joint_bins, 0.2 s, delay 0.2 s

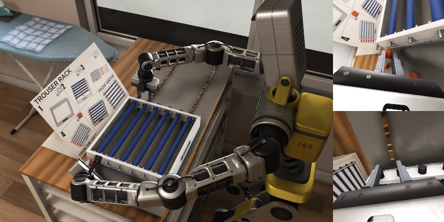R joints 90 6 -89 45 85 -86 -51, 607 -72 56, 11 0 -99, -99 1 -11, 42. L joints 76 44 -78 33 141 -70 42, 634 344 61, 43 -73 -54, -75 5 -66, 17. Torso joints 380. Base. Camera 67 906 1063, 29 -65 -70, -92 -39 -2

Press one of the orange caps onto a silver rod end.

128 128 128 128 128 128 128 96 128 127 131 126 126 126 128 0 128 128 128 128
